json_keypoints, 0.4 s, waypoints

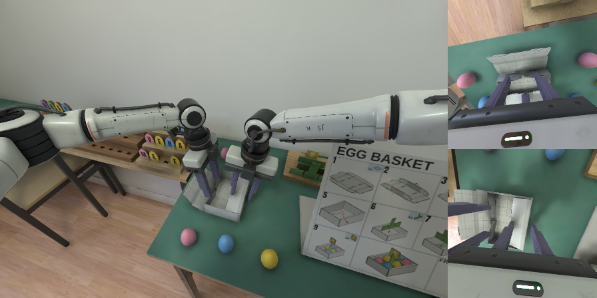R 483 20 46, 2 10 -99, -13 -99 -10, 46. L 496 121 50, -1 -16 -99, 99 -13 1, 67. Base. Camera 152 15 505, 75 14 -64, 19 -98 0
{"right": {"points": [480.9, 8.0, 165.7, 486.9, 53.0, 49.8, 478.5, -12.2, 42.9]}, "left": {"points": [497.7, 140.3, 168.8, 539.2, 115.0, 50.8, 453.1, 126.0, 50.2]}, "base": [0.0, 0.0, 0.000]}

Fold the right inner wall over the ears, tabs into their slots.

{"right": {"points": [482.1, 13.2, 144.7, 486.5, 46.2, 24.8, 478.1, -19.4, 24.6]}, "left": {"points": [498.0, 140.9, 161.1, 539.7, 116.7, 42.7, 452.2, 127.9, 42.4]}}
